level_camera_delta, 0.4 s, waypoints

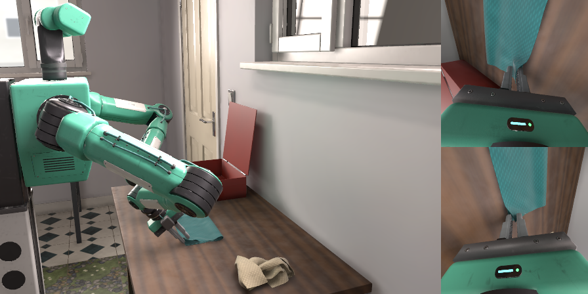R -131 592 1204, 58 79 20, 76 -61 23, 11. L -190 592 1429, 59 78 21, -75 62 -23, 11. Base. Camera 618, 0 23 97, 100 2 0

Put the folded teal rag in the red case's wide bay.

R490495497500500500503 L488496497500499500502 B500500500
